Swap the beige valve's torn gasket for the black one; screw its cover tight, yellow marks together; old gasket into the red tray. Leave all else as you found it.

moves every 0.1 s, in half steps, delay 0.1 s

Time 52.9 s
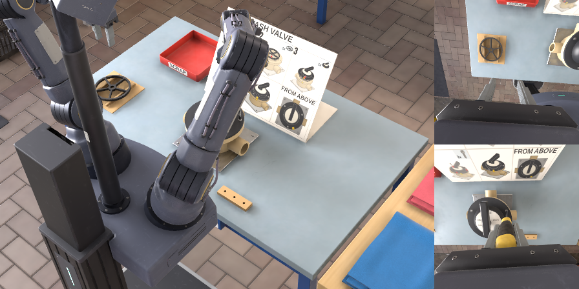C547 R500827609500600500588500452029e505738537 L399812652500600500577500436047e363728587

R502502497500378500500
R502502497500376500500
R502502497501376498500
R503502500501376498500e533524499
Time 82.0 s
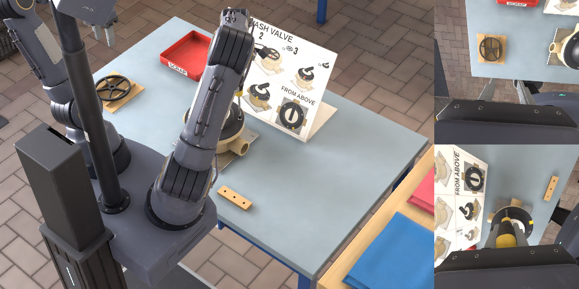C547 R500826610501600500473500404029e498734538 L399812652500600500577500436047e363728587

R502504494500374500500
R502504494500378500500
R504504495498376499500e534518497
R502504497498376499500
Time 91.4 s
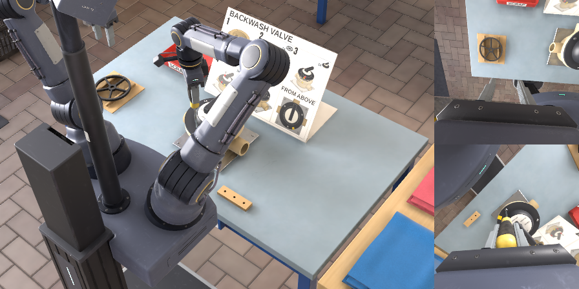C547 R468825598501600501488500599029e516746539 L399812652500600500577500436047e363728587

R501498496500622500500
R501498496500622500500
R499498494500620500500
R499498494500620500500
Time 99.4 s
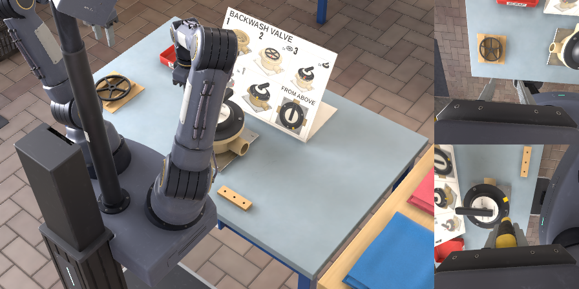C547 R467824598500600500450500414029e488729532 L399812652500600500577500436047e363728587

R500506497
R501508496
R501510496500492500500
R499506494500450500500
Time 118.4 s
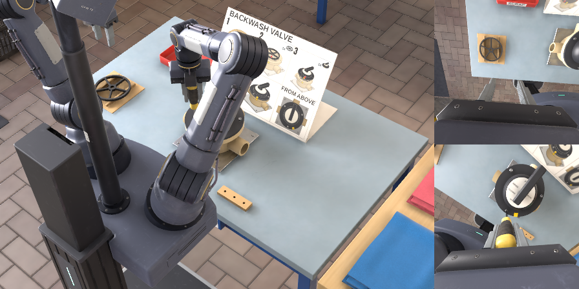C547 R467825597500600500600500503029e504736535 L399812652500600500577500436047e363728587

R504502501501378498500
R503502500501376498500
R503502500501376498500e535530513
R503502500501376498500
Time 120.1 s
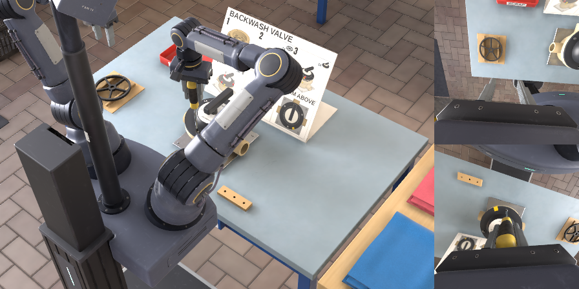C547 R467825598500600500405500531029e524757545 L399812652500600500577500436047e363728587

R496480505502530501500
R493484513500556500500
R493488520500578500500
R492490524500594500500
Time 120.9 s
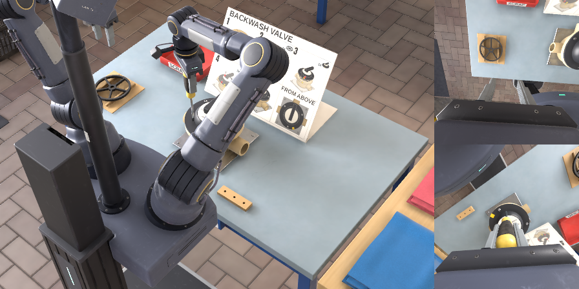C547 R465821605500600500460500592029e515749547 L399812652500600500577500436047e363728587

R490492525501606498500e465482511
R488492523500606500500e465482511
R490494525502606501500e466484513
R492494524502606501500e467486511
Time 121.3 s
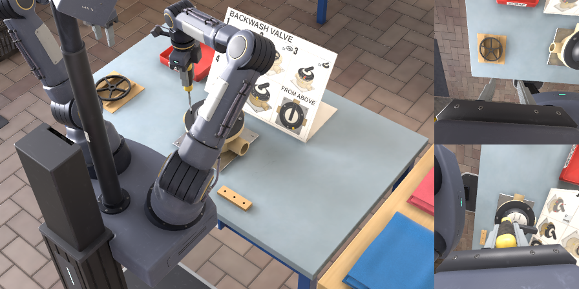C547 R463820612500600500546500589029e507745549 L399812652500600500577500436047e363728587

R497496525500610500500e467490511
R505498524500612500500e470492510
R512500524500612500500e474492508
R518500523500612500500e475492507
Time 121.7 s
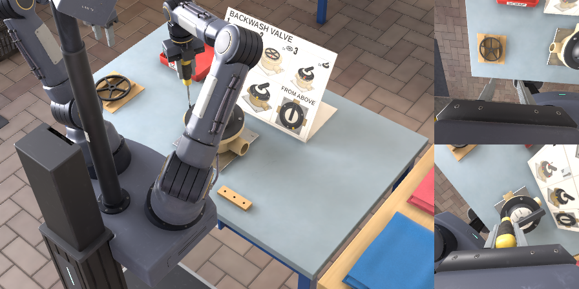C547 R462819617500600500592500539029e501743551 L399812652500600500577500436047e363728587

R520502524500614500500e476494510
R520504524501614498500e477496511
R520504524501616498500
R520502524500614500500
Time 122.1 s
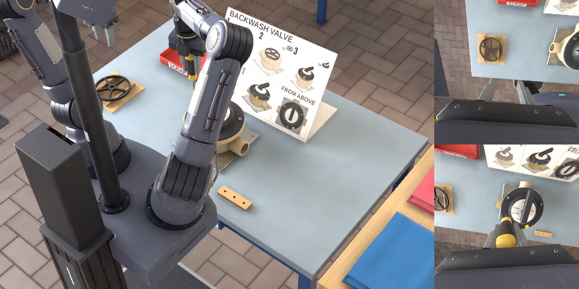C547 R466820623500600499586499449029e495741553 L399812652500600500577500436047e363728587

R520502524500612500500
R520504524500612500500
R518506523503612500500
R514510518501604498500
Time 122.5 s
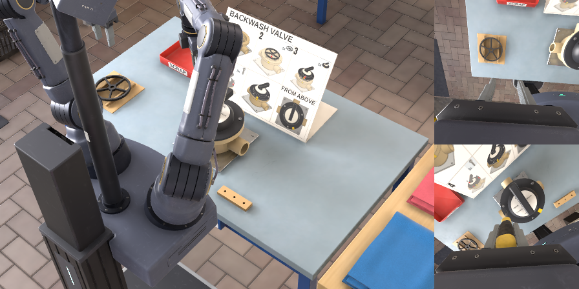C547 R470821628500600499530499405029e490741557 L399812652500600500577500436047e363728587

R509512511500594500500e485504511
R505512504500568500500e493504507
R503510500501544498500
R500504497501520498500
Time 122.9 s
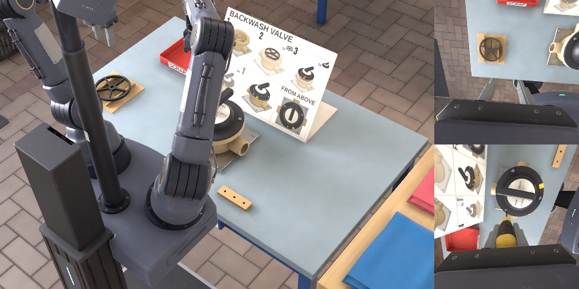C547 R473824632500600499454499411029e486742559 L399812652500600500577500436047e363728587

R500500497500508500500
hold
hold
R501502498
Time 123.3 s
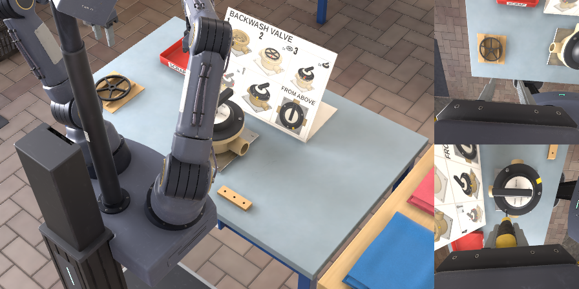C547 R473825632500600499446499416029e485742559 L399812652500600500577500436047e363728587

R503506500
R503508500
R501508498502492501500
R501506496503450500500
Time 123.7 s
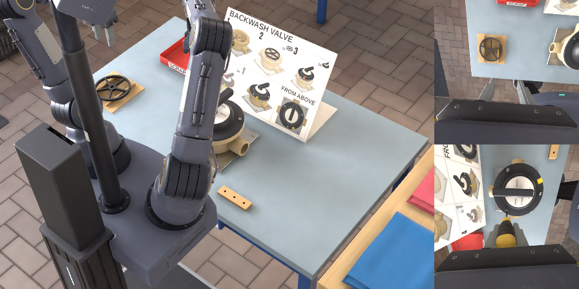C547 R473826633499600499446499416029e485743560 L399812652500600500577500436047e363728587

R499506494501404498500
R502506494500384500500
R504504495500376500500
R505504494500376500500e539516501
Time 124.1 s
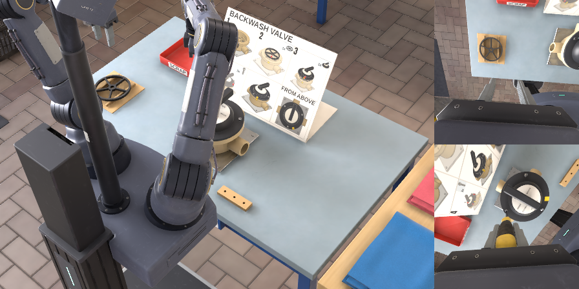C547 R472826632500600499499499400029e489744560 L398812652500600500577500436047e363728587

R505504494501378498500
R506504495500374500500
R505502496500378500500
R505502496501376498500
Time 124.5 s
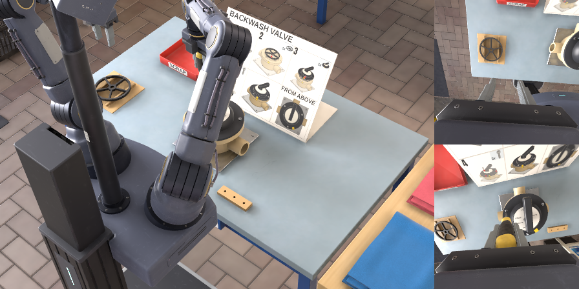C547 R473826632500600499578500437029e496747560 L399812652500600500577500436047e363728587

R505502496501376498500
R505502496501378498500e531524505
R506502499501376498500
R506502499501380498500
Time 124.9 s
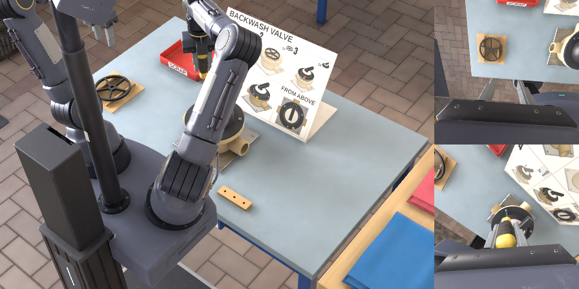C547 R473826632500600499597500523029e502751561 L398812652500600500577500436047e363728587

R504502501501380498500
R504502501503378500500
R504502501503376500500e524528508
R502502501503378500500
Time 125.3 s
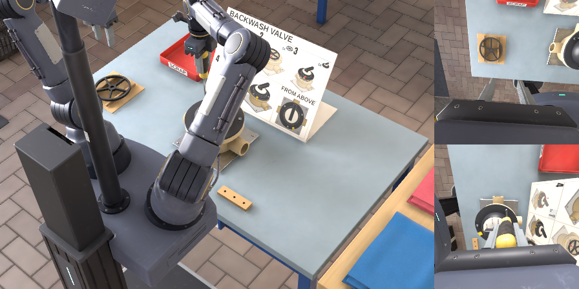C547 R474826632499600499544501590029e507756562 L399812652500600500577500436047e363728587

R502502501503376500500
R502502501503374500500e520528510
R500502500503378500500
R499502502503376500500
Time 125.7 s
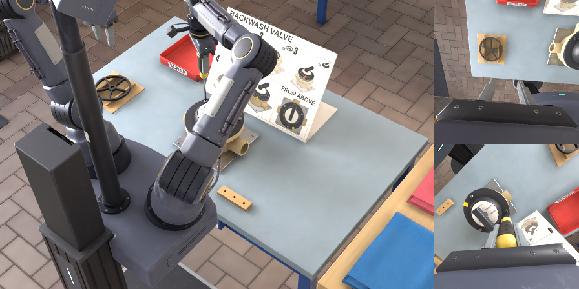C547 R474826633499600499458500591029e511761564 L399812652500600500577500436047e363728587

R500502500503386500500
R500502500503426500500e511520505
hold
R501502498501494498500
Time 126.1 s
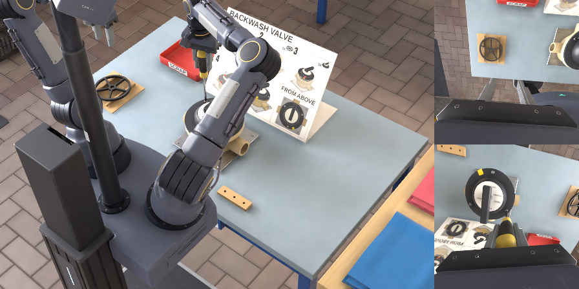C547 R474826633499600499407500537029e513766565 L399812652500600500577500436047e363728587

hold
hold
R501494498
R501488498503510500500
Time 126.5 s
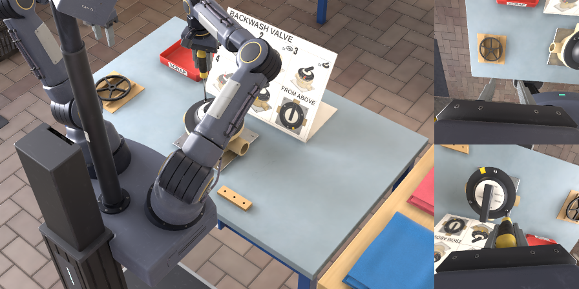C547 R474826633499600499406500535029e513766566 L399812652500600500577500436047e363728587

R502486497503550500500
R502492494501594498500
R502496494500618500500
R501498496500620500500e487480493
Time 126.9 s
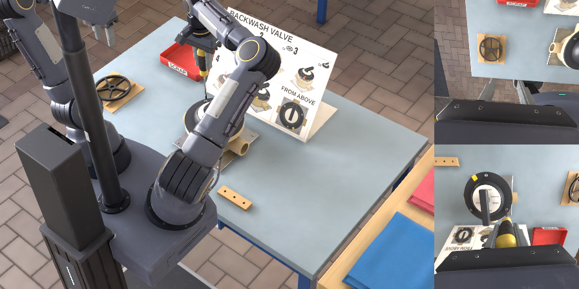C547 R474825633500600500424500565029e512763564 L399812652500600500577500436047e363728587

R502498497500622500500
R502498494500624500500
R499496494500624500500
R499498494500622500500e482480494
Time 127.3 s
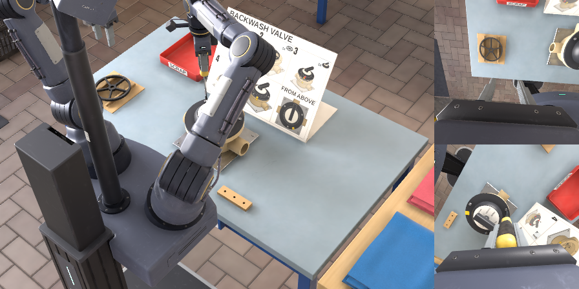C547 R474825633500600500503500600029e509758562 L399812652500600500577500436047e363728587

R499498494500620500500
R499498494500620500500
R499498494500622500500
R496498495500622500500
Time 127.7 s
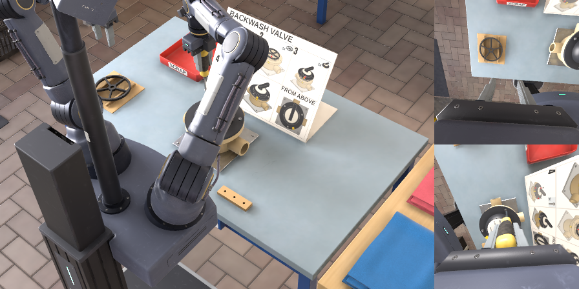C547 R474825632500600500580500560029e504753561 L399812652500600500577500436047e363728587

R498498496500622500500e478482496
R498498496500622500500
R497498498500620500500
R497496498500620500500
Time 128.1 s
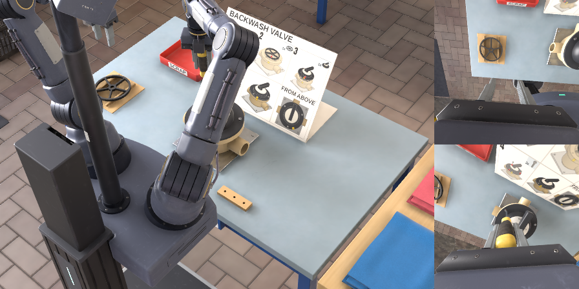C547 R474825632500600499597500475029e499748560 L399812652500600500577500436047e363728587

R498498499501622498500e475486497
R498498499501620498500
R498498499500622500500
R499496502502622501500
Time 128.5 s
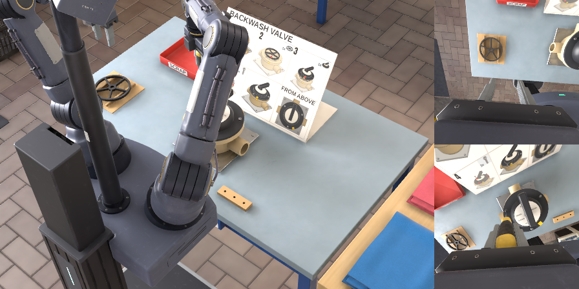C547 R473825632500600499542499409029e493745559 L399812652500600500577500436047e363728587

R500498500503622500500
R500498500501616498500
R501498498500570500500
R501498498500528500500
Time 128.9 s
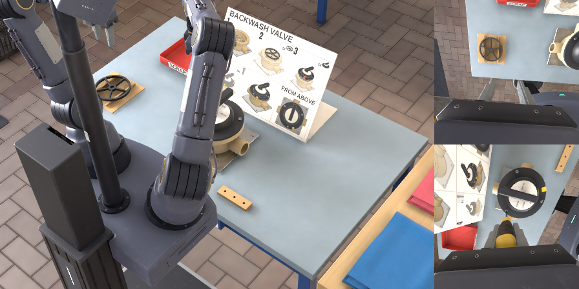C547 R473825633500600500465500406029e486742559 L399812652500600500577500436047e363728587

hold
hold
R499502494e509504501
R499506494
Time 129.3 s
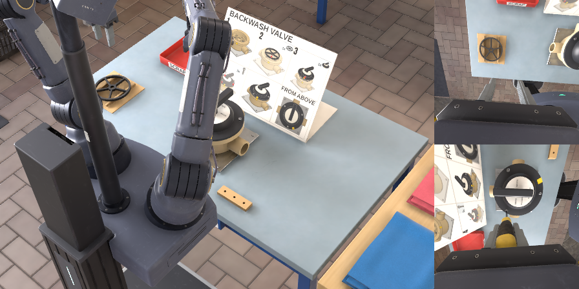C547 R473825633500600500446500416029e485742559 L399812652500600500577500436047e363728587

R501510496
R500510497500492500500
R501506496500450500500
R499504494500404500500
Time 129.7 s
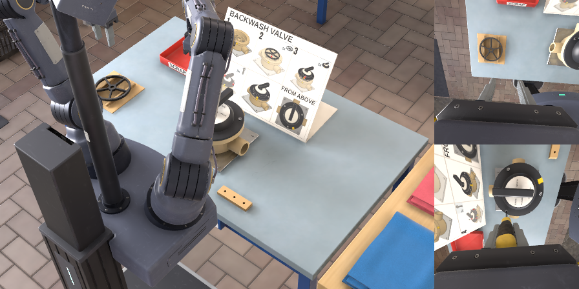C547 R473826633500600500448500415029e486742559 L399812652500600500577500436047e363728587

R500504493500382500500
R502504494500376500500
R503504492500378500500
R505504494500376500500e536520504
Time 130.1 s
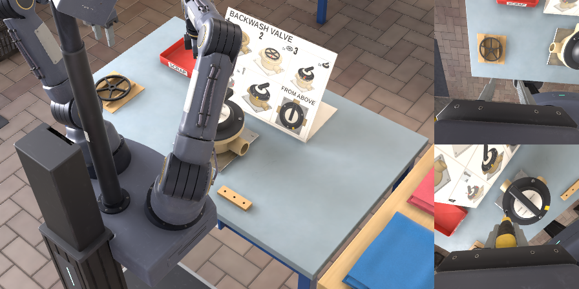C547 R472826632500600500510500401029e491744559 L399812652500600500577500436047e363728587

R504504495498376499500e535522506
R505504496498378499500
R505504496500376500500
R505504496500376500500
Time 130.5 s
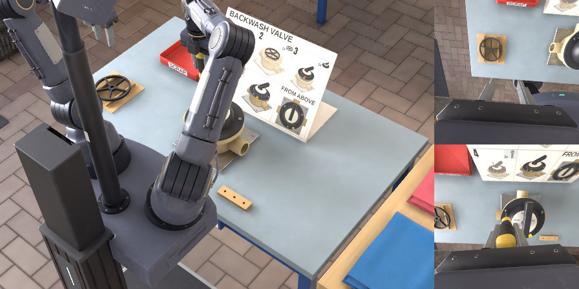C547 R473826632500600500590500456029e498748560 L399812652500600500577500436047e363728587

R505504496501378498500
R504504498501376498500e530526507
R506504499501376498500
R504504501500378500500
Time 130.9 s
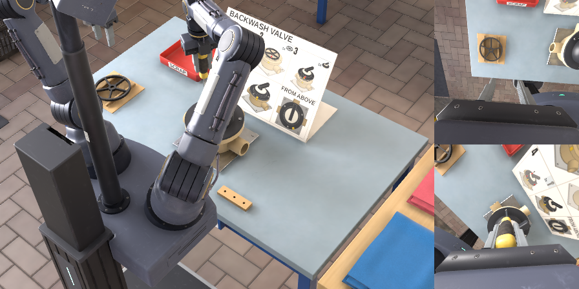C547 R473826632500600500590500543029e504752561 L398812652500600500577500436047e363728587

R504504501500378500500
R503504500501376498500e523528509
R503504500501374498500
R502504501501378498500
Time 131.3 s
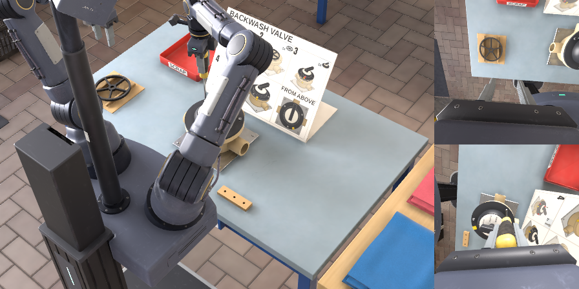C547 R474826632500600500534500594029e508757562 L399812652500600500577500436047e363728587

R500504500500376500500
R500504500502378501500e520530510
R498504499502378501500
R498504499502384501500
